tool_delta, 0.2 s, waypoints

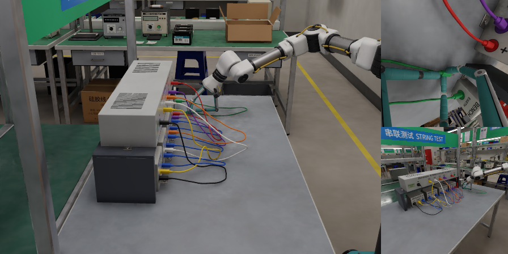R 0 672 1719, -56 81 15, -79 -58 21, 12, tips 0 -16 168, 10 3 197, -10 4 198. Base. Camera 1460, 0 40 92, 100 0 0

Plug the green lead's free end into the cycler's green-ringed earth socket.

R501501498500500500488t500500500i489499496m510497497 B500500500
